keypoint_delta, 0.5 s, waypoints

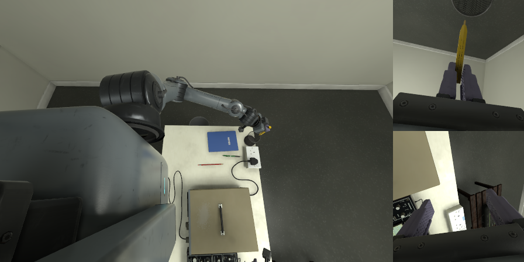R 288 714 -296, 48 87 2, 87 -48 4, 94. L 398 747 308, 74 67 -1, -2 3 100, 13. Base. Camera 990, 0 93 36, 100 0 0

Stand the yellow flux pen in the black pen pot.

R500500500 L498575500502498486500500513 B500500500
